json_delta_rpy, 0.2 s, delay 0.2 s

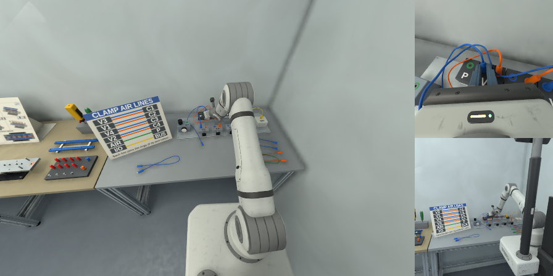R 836 123 84, 76 35 -55, 43 -90 1, 12. Base. Camera 2 147 755, 65 -3 -76, -4 -100 0

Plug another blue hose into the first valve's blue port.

{"arm": {"position": {"x": 0.0, "y": 0.1, "z": -2.8}, "rotation": {"roll": -0.1, "pitch": 0.3, "yaw": -0.1}, "grip": 0.20}}
